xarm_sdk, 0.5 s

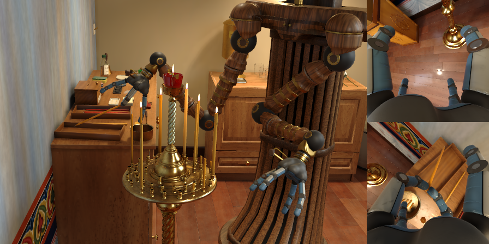R 544 -608 169, 58 -28 -76, -64 -73 -22, 2, tips 0 -11 162, 116 0 177, 0 11 162, -115 0 177. L 520 251 -7, 69 -13 -71, -17 -99 2, 195, tips 0 110 179, 110 0 179, 0 -110 179, -110 0 179. Camera 1906 985 852, -71 -62 -34, -67 74 4
right.set_servo_cartesian([544.0, -608.3, 169.1, -163.9, -37.6, -51.2])
right.set_gripper_position(10)
right.move_thumb(0.0, -10.6, 161.6)
right.move_index(115.6, 0.0, 177.3)
right.move_middle(-0.1, 11.2, 161.9)
right.move_ring(-115.3, 0.1, 177.4)
left.set_servo_cartesian([519.6, 250.9, -6.7, 178.3, -44.9, -8.3])
left.set_gripper_position(850)
left.move_thumb(0.0, 109.8, 178.8)
left.move_index(109.8, 0.0, 178.8)
left.move_middle(0.0, -109.8, 178.8)
left.move_ring(-109.8, 0.1, 178.8)

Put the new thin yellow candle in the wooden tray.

right.set_servo_cartesian([573.3, -675.9, 152.9, -178.7, -38.8, -53.3])
right.set_gripper_position(0)
right.move_thumb(0.0, 0.0, 152.8)
right.move_index(114.7, 0.0, 177.3)
right.move_middle(0.0, -5.7, 147.9)
right.move_ring(-115.2, 0.2, 177.5)
left.set_servo_cartesian([519.6, 250.8, -6.7, 178.3, -44.9, -8.3])
left.move_index(109.9, 0.0, 178.8)
left.move_ring(-109.9, 0.1, 178.8)
